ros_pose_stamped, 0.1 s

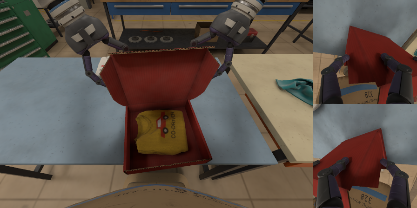R 427 -142 257, -14 40 -91, -27 -90 -35, 79, tips 0 -48 146, 0 47 147. L 395 116 258, -3 -38 -92, 46 -83 33, 80, tips 0 49 146, 0 -47 147. Base. Head 0 52. Camera 105 0 484, 61 0 -79, 0 -100 0
right_pose: {position: {x: 0.4267, y: -0.1420, z: 0.2572}, orientation: {x: -0.969, y: 0.121, z: 0.095, w: 0.193}}
right_gripper: {position: 0.0785}
right_thumb: {thumb_x: 0.0000, thumb_y: -0.0482, thumb_z: 0.1462}
right_index: {index_x: 0.0000, index_y: 0.0469, index_z: 0.1469}
left_pose: {position: {x: 0.3949, y: 0.1159, z: 0.2575}, orientation: {x: 0.954, y: 0.227, z: -0.062, w: 0.185}}
left_gripper: {position: 0.0797}
left_thumb: {thumb_x: 0.0000, thumb_y: 0.0488, thumb_z: 0.1462}
left_index: {index_x: 0.0000, index_y: -0.0474, index_z: 0.1468}
base: {forward: 0.0000, left: 0.0000, turn_left: 0.000}
head: {pan: -0.001, tilt: 0.907}

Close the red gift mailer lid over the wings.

right_pose: {position: {x: 0.4252, y: -0.1366, z: 0.2628}, orientation: {x: -0.976, y: 0.120, z: 0.092, w: 0.159}}
right_gripper: {position: 0.0878}
right_thumb: {thumb_x: 0.0000, thumb_y: -0.0532, thumb_z: 0.1462}
right_index: {index_x: 0.0000, index_y: 0.0529, index_z: 0.1469}
left_pose: {position: {x: 0.3941, y: 0.1106, z: 0.2631}, orientation: {x: 0.959, y: 0.231, z: -0.064, w: 0.154}}
left_gripper: {position: 0.0892}
left_thumb: {thumb_x: 0.0000, thumb_y: 0.0538, thumb_z: 0.1462}
left_index: {index_x: 0.0000, index_y: -0.0534, index_z: 0.1469}
